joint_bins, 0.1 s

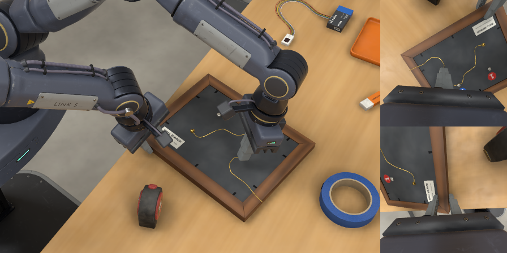R joints -42 62 10 79 -17 43 63, 398 238 23, 2 29 -96, -6 -95 -29, 26. L joints 9 49 -6 57 -7 80 42, 575 316 50, -14 -19 -97, -79 61 0, 0. Torso joints 491. Camera 877 -247 954, -38 48 -79, 78 62 0

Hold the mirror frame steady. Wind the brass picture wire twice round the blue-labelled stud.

128 128 128 128 128 128 128 1 132 128 126 125 137 128 146 0 128
